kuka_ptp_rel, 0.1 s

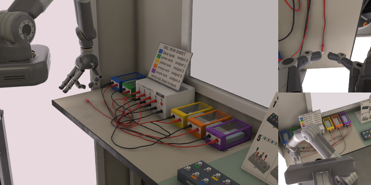R joints -50 53 15 103 -30 33 -132, 304 463 863, -4 -2 -100, -93 -37 4, 15, tips 0 -20 158, 30 125 157, 0 18 160, -30 122 159. Torso joints 888. Base. Camera 293 -1493 1590, 13 92 -36, 99 -14 -1

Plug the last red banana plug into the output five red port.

PTP_REL {A1 -0.08, A2 0.43, A3 -0.12, A4 -0.18, A5 -0.07, A6 -0.30, A7 0.17}
GRIP(14.9)
